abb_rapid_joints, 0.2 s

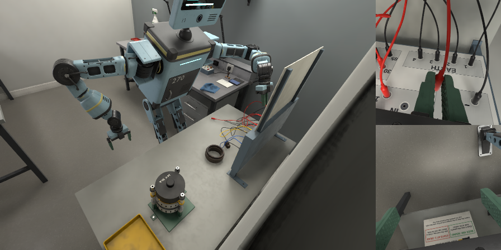R joints 85 107 -147 129 -164 32 -118, 31 -448 718, -1 2 -100, 0 100 2, 110. L joints 108 61 -85 113 70 -73 47, 541 290 995, 43 -7 -90, 13 99 -1, 11. Torso joints 449. Base. Camera 810 -716 1563, -50 56 -66, 70 71 9
T_ROB_R: MoveAbsJ [84.8,107.5,-146.7,129.4,-164.2,31.5,-118.2], vmax, fine, tool0;
T_ROB_R: g_MoveTo 110.0;
T_ROB_L: MoveAbsJ [107.5,60.7,-85.5,112.8,70.4,-73.1,47.4], vmax, fine, tool0;
T_ROB_L: g_MoveTo 10.5;
Set_torso [448.6];
Set_base [0.0,0.0,0.0];

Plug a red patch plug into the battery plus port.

T_ROB_R: MoveAbsJ [84.7,107.4,-146.7,129.4,-164.1,31.5,-118.3], vmax, fine, tool0;
T_ROB_L: MoveAbsJ [107.9,58.5,-84.6,106.1,69.9,-74.5,48.5], vmax, fine, tool0;
T_ROB_L: g_MoveTo 0.0;
Set_base [0.0,-0.1,0.0];
